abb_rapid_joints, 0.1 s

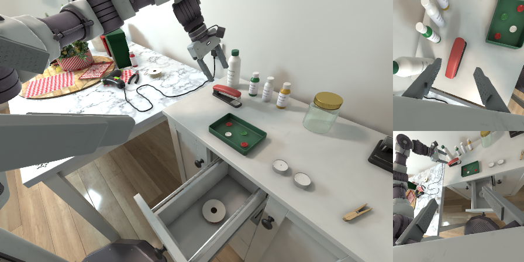R joints 117 25 -58 141 -64 4 -3, 324 90 1171, 24 75 -62, 80 -51 -31, 104. L joints 69 87 -55 77 -79 4 -145, 460 620 927, 44 -7 -90, -65 -71 -26, 73. Torso joints 648. Camera 444 -39 1243, -10 73 -68, 100 7 -7
T_ROB_R: MoveAbsJ [117.4,24.5,-58.5,141.3,-64.5,3.8,-2.6], vmax, fine, tool0;
T_ROB_R: g_MoveTo 104.0;
T_ROB_L: MoveAbsJ [69.4,86.6,-54.5,76.7,-79.3,3.9,-145.3], vmax, fine, tool0;
T_ROB_L: g_MoveTo 72.8;
Set_torso [648.1];

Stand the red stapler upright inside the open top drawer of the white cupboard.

T_ROB_R: MoveAbsJ [117.4,24.6,-58.4,141.4,-64.4,3.9,-2.4], vmax, fine, tool0;
T_ROB_L: MoveAbsJ [85.8,76.4,-72.1,59.7,-83.8,1.3,-155.1], vmax, fine, tool0;
